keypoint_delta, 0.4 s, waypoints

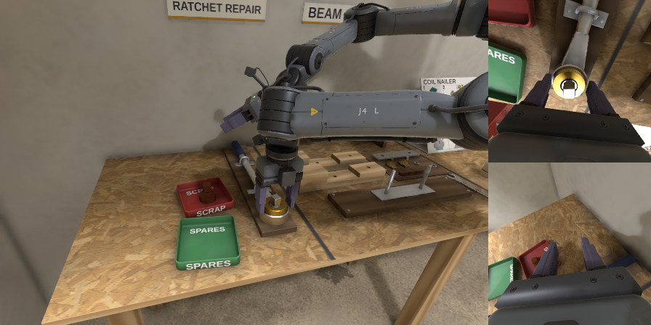R -39 265 714, -81 57 8, 10 0 100, 46. L 89 382 495, 0 100 0, 95 0 32, 68. Base. Camera 443, 2 48 88, 100 -4 0

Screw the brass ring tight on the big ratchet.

R500500500 L500500501462500546536500453 B500500500
